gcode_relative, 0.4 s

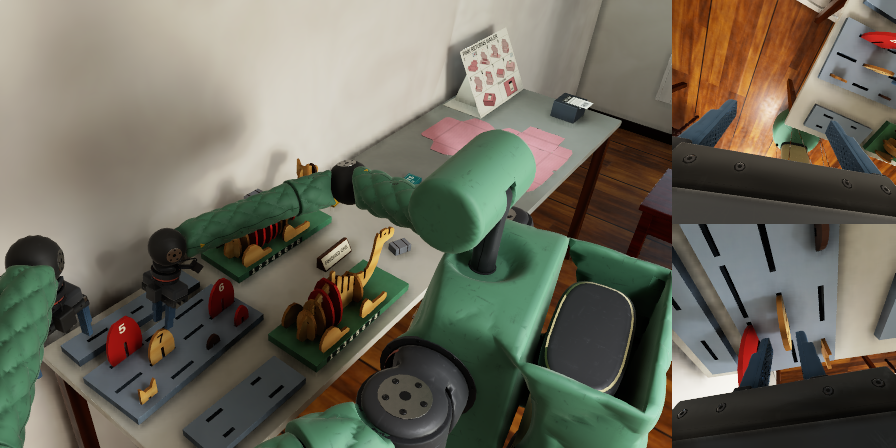R 797 -20 136, 3 20 -98, -99 13 0, 30. L 718 308 383, 0 0 -100, 0 -100 0, 110. Base. Camera -80 812 1296, 36 -72 -59, -88 -47 4

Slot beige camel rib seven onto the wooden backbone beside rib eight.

T1 G91 G1 X0.6 Y-1.5 Z-18.2 A0.5 B0.2 C0.0 S30.1
